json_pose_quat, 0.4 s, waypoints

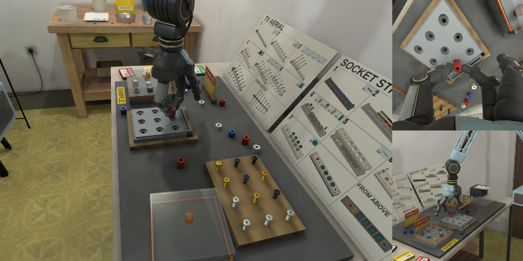R 504 374 92, 3 4 -100, 64 77 5, 15, tips 0 -21 175, 30 95 176, 0 18 178, -30 95 176. Camera 434 -233 483, 19 77 -61, 98 -18 7
{"arm": {"position": [0.504, 0.374, 0.092], "rotation": [0.009, 0.342, 0.939, 0.023], "gripper": 0.015, "thumb": [0.000, -0.021, 0.175], "index": [0.030, 0.095, 0.176], "middle": [0.000, 0.018, 0.178], "ring": [-0.030, 0.095, 0.176]}}

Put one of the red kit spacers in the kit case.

{"arm": {"position": [0.505, 0.374, 0.083], "gripper": 0.001, "thumb": [0.000, -0.016, 0.174], "middle": [0.000, 0.010, 0.175]}}
